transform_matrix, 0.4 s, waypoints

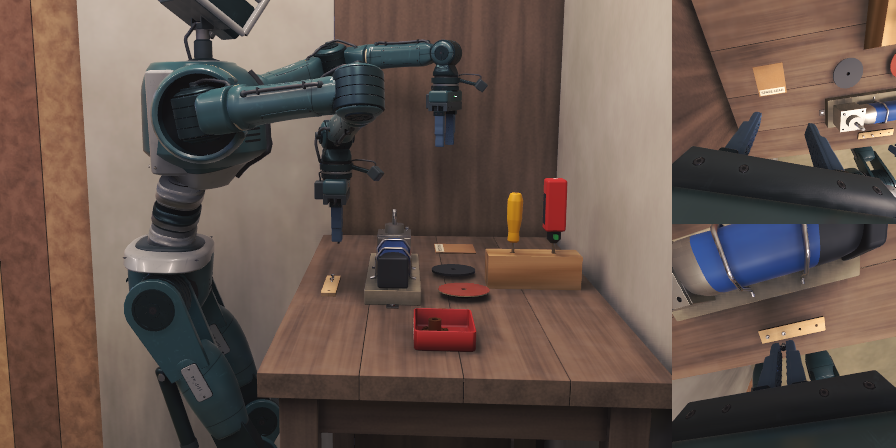R 303 -63 110, 0 1 -100, -11 -99 -1, 8. L 573 246 278, 0 -1 -100, -47 -88 0, 62. Base. Camera 261 -1748 448, 2 98 -18, 100 -2 0
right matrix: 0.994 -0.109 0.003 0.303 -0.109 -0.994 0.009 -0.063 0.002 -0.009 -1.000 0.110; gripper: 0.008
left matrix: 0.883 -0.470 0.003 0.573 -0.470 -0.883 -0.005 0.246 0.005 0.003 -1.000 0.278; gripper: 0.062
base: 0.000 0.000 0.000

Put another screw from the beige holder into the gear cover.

right matrix: 0.994 -0.107 0.001 0.378 -0.107 -0.994 0.009 0.048 0.000 -0.009 -1.000 0.142; gripper: 0.005
left matrix: 0.883 -0.470 0.003 0.573 -0.470 -0.883 -0.006 0.246 0.005 0.004 -1.000 0.278
